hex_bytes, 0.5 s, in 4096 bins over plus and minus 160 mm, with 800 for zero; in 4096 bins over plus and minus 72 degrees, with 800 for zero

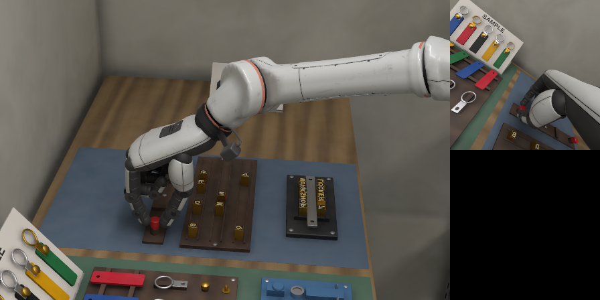R -100 757 1041, -7 100 0, -99 -7 11, 2, tips 21 49 177, 24 83 179, 8 62 105, -14 57 94, -30 55 85. Base. Camera 799, 1 51 86, 100 -3 0

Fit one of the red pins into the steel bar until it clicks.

7FE80076E800800800FFB83498D74284068172A8108037A08027F57A580780E7B0800800800
